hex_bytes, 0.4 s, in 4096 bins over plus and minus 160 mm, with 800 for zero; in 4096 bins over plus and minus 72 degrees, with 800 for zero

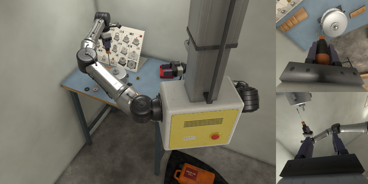R 122 914 1132, -99 0 -10, 10 0 -99, 56. L -229 814 1277, 0 100 0, 40 -1 -91, 29. Base. Camera 1922, -3 69 72, 100 4 0

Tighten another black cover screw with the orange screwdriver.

8008008008008008006848227C78CC8077FE4E1BE2800800800
